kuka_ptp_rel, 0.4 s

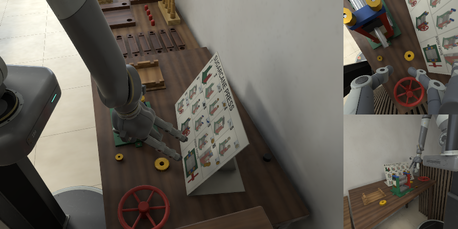R joints 0 22 4 144 46 18 -37, 396 87 176, 7 23 -97, 98 -21 2, 38, tips 0 -32 176, 30 124 157, 0 29 178, -30 125 157. Torso joints 884. Base. Camera 532 -427 845, -6 68 -73, 100 9 0

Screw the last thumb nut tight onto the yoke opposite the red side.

PTP_REL {A1 18.42, A2 13.31, A3 14.31, A4 0.33, A5 2.93, A6 -9.15, A7 -25.98}
